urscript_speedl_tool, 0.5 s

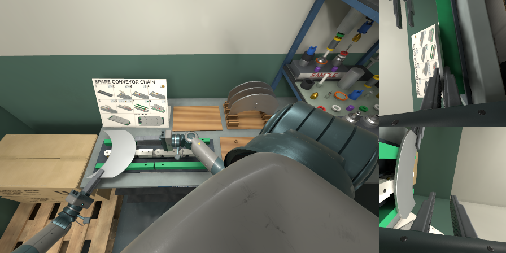R -249 686 402, -100 0 -1, 0 -100 0, 30. L -442 799 286, 41 -1 91, 0 100 1, 6. Base. Head -43 54. Camera 852, 0 81 58, 100 0 0

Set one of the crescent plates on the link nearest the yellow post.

speedl(in_tool([0.000, 0.000, 0.000, 0.00, 0.00, 0.00]), a=5) # right
rq_move(194) # right
speedl(in_tool([0.001, 0.001, 0.000, 0.00, 0.00, 0.00]), a=5) # left
rq_move(194) # left
set_base([0.000, 0.000, 0.000])
set_head([0.00, 0.00])
